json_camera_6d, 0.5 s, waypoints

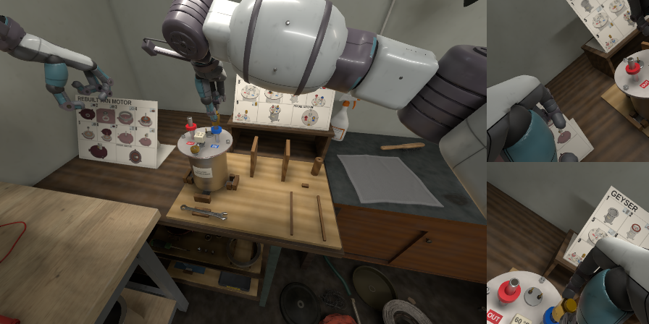R -90 -151 560, 0 76 65, 20 -63 75, 7, tips 16 40 152, 25 78 155, 9 55 87. L -411 -156 502, -1 77 64, -38 59 -71, 24, tips 24 -27 133, 25 -89 135, 9 -55 93. Base. Head 11 40. Camera 572, 0 -77 -64
{"right": {"position": [-0.090, -0.151, 0.560], "rotation": [-0.980, -0.132, 0.152, 0.201, -0.634, 0.747], "gripper": 0.007, "thumb": [0.016, 0.040, 0.152], "index": [0.025, 0.078, 0.155], "middle": [0.009, 0.055, 0.087]}, "left": {"position": [-0.411, -0.156, 0.502], "rotation": [0.925, 0.248, -0.287, -0.379, 0.592, -0.711], "gripper": 0.024, "thumb": [0.024, -0.027, 0.133], "index": [0.025, -0.089, 0.135], "middle": [0.009, -0.055, 0.093]}, "base": [0.000, 0.000, 0.000], "head": [0.189, 0.694]}

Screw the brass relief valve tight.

{"right": {"position": [-0.088, -0.150, 0.559], "rotation": [-0.978, -0.140, 0.156, 0.209, -0.622, 0.754], "gripper": 0.014, "thumb": [0.013, 0.036, 0.152], "index": [0.033, 0.083, 0.155], "middle": [0.009, 0.055, 0.087]}, "left": {"position": [-0.411, -0.156, 0.502], "rotation": [0.925, 0.249, -0.286, -0.379, 0.592, -0.711], "gripper": 0.024, "thumb": [0.025, -0.027, 0.133], "index": [0.025, -0.089, 0.135], "middle": [0.009, -0.055, 0.093]}, "base": [0.000, 0.000, 0.000], "head": [0.188, 0.694]}
